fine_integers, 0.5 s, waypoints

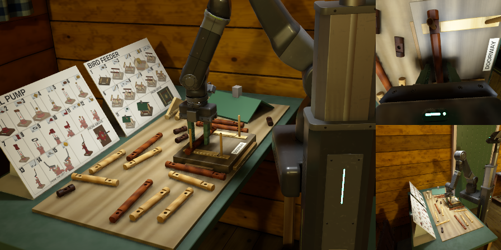R 166 359 55, 0 0 -100, -39 -92 0, 40. Base. Camera -1163 256 669, 92 10 -39, 8 -100 -6
16632,35935,5527,30754,-6279,17,4012,0,0,0

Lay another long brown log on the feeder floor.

17245,41155,10688,30758,-6279,18,4012,-9,-4,-1
